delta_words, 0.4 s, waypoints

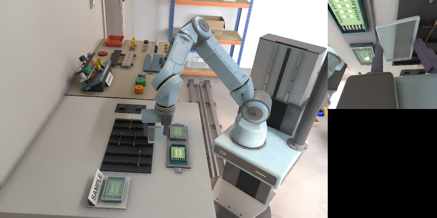R 28 579 747, -1 100 1, -99 -1 -13, 56. Camera 639, 3 54 84, 100 -5 0

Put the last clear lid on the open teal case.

R right 64 near 50 cw 8 close 3
